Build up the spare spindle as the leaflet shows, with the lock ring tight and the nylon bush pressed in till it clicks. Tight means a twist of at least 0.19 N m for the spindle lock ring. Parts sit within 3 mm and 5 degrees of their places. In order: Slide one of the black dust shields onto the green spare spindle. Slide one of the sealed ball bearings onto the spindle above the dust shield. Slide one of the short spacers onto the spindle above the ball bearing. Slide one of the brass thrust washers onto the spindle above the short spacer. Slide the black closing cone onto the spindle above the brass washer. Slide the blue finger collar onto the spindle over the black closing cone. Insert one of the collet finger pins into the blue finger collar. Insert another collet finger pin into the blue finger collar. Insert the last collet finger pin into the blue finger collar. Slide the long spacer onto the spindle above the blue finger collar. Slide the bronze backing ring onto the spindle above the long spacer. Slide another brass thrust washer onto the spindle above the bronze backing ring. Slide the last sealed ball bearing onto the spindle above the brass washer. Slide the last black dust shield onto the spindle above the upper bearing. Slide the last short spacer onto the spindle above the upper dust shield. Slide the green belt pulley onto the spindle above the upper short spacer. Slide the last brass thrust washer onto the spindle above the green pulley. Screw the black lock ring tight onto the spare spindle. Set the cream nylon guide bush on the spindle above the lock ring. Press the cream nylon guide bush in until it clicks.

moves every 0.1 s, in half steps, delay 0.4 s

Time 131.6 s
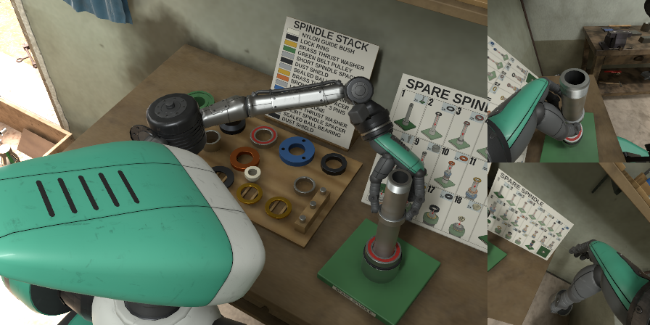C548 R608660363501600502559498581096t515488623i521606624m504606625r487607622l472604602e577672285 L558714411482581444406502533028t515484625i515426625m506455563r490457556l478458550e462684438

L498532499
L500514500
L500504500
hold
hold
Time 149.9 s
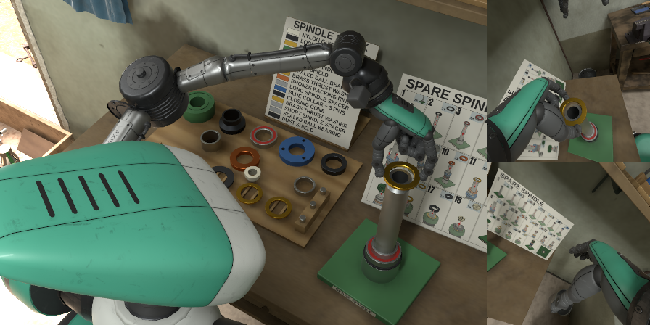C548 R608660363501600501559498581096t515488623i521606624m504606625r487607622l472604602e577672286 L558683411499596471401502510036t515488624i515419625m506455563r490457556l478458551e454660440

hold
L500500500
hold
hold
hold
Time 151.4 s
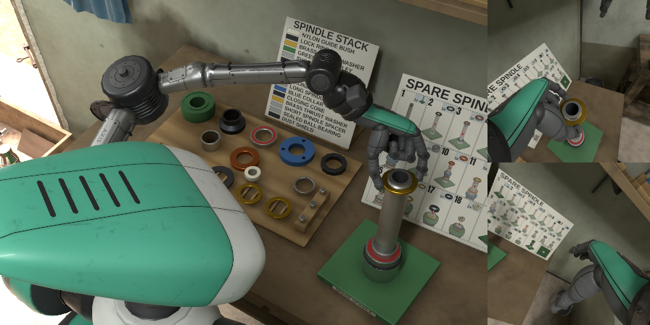C548 R608660363501600501559498581096t515488623i521606624m504606625r487607622l472604602e577673286 L557687411512584448402502482036t515488624i514419625m506455563r490457556l478458551e446664445

L498598499500496500500e493538507
L500598500e494538505
L500602500500498500500e498540503
L501598498500496500500
L500586497
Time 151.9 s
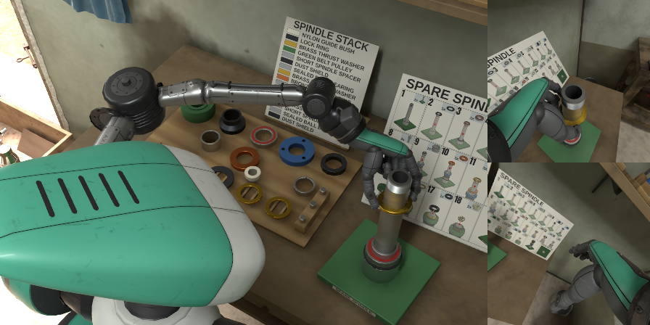C548 R608660363501600502559498581096t515488623i521606624m504606625r487607622l472604602e577672286 L557705411513581443402502480036t515488624i514419625m506455563r490457556l478458551e444674447

L498572499
L498550499501498498500
L501530498
L500512500
L498504499
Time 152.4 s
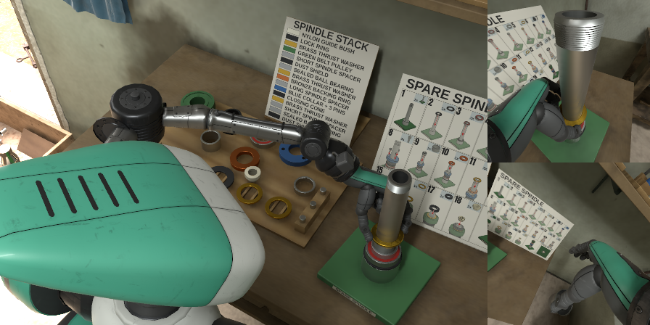C548 R608660364501600501559498581096t515488623i521606624m504606625r487607622l472604602e577672286 L557729411514581443402502478036t514488624i514419625m506455563r490457556l478458551e444684447

hold
hold
Lt501488499i501511499
Lt500496500i500504500
Lt500501500i500499500
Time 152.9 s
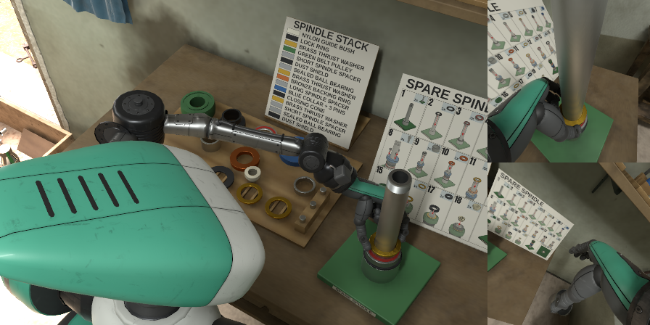C548 R608660363501600501559498581096t515488623i521606624m504606625r487607622l472604602e577672286 L557733411515581444403502477036t514488624i514419625m506455563r490457556l478458551e443686447

Lt500501500i500499500
Lt500502500i500498500
Lt500502500i500498500
Lt500506500i500495500m500500502r500501501l500501501
Li501495500m500501505r500500503l501503503
Lt501503500m500502507r500501504l500501504
Lt501501500m500501507r500502507l500501503
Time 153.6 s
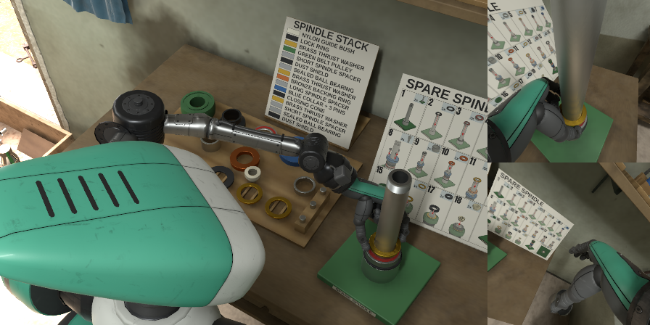C548 R608660363501600501559498581096t515488623i521606624m504606625r487607622l472604602e577672286 L557733411515581444403502477040t514491624i514416625m506455563r490457556l478458551e443685447

Lm500500506l500500505
L500498500r500501505
Lr500500502l501500504
Lm500500501r500500502
L499498504
L493498524500496500500
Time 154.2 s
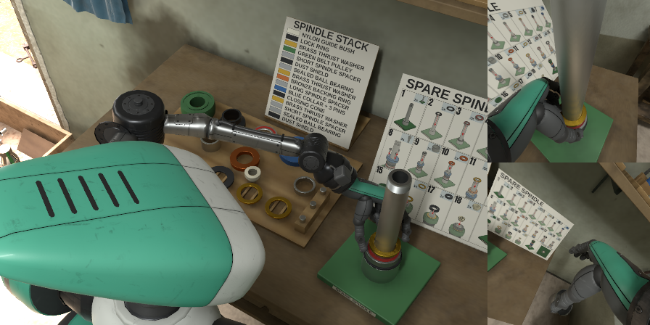C548 R608660363501600501559498581096t515488623i521606624m504606625r487607622l472604602e577672286 L557733411515581444403502477046t515495624i515411625m506456573r490460564l478461556e443685447

L482498549500490500500e471492509
L466502574500484500500e453492513
L455506591500480500500e441496514
L444510602502478501500e429500513
L436514607502478501500e427500509
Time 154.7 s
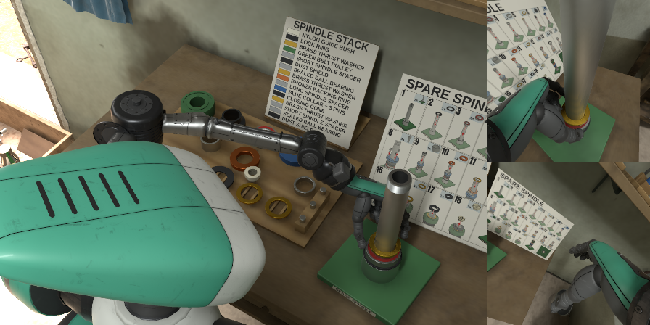C548 R608660363501600502559498581096t515488623i521606624m504606625r487607622l472604602e577672286 L556733416517581444403502474046t515496624i515411625m506456574r490460566l479461559e441685448

L431514606503476502500
L430514608503476502500
L429514606503476502500
L427512605503476502500e436498496
L428510604505476503500e445492495
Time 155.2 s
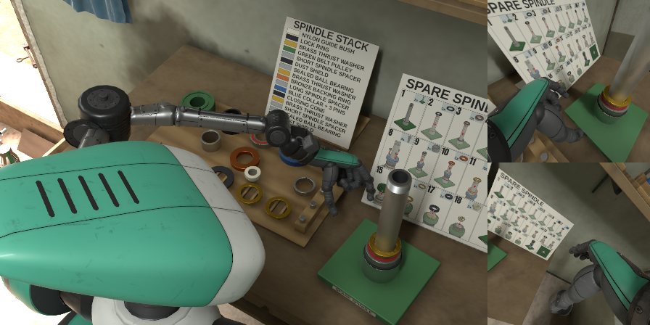C548 R608660363501600502559498581096t515488623i521606624m504606625r487607622l472604602e577672286 L542735441527582450410502456046t515496624i515411625m506456574r490460566l479461559e423684451

L427506605505476503500e447494492
L425504604505476503500e448496490
L424502603505476503500e455496490
L425500601504476505500
L425496601504476505500
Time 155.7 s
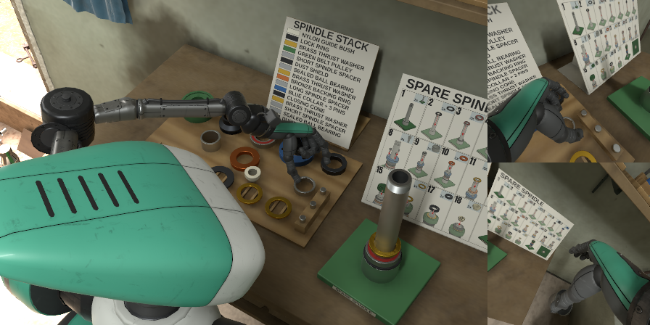C548 R608660363501600501559498581096t515488623i521606624m504606625r487607622l472604602e577672286 L523738469535584459422502438046t515496624i515411625m506456574r490460566l479461559e407684449

L423496600504474505500
L421492601505474503500
L419490599505476503500e479492492
L420488595504476505500
L422488584502478504500
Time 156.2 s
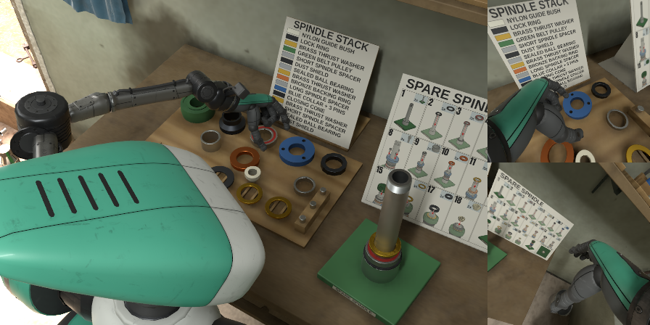C548 R608660363501600502559498581096t515488623i521606624m504606625r487607622l472604602e577672286 L503738495539587470437502422046t515496624i515411625m506456574r490460566l479461559e397684447

L427494571500480503500
L438502552502488501500
L451506534
L472506515
L489502505
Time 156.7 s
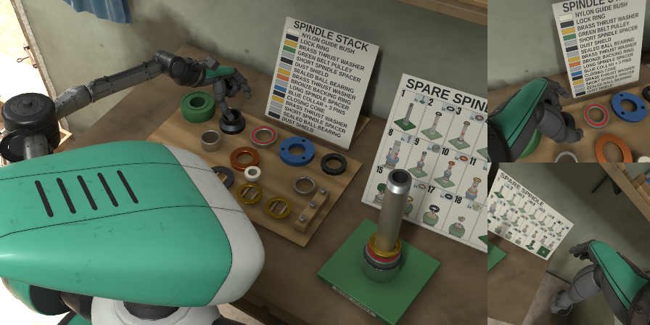C548 R608660363501600501559498581096t515488623i521606624m504606625r487607622l472604602e577672285 L482736518542589480454502411046t515496624i515411625m506456574r490460566l479461559e393683445

hold
L501498498500498500500
hold
L500500500
L500504500t500497500i500504500
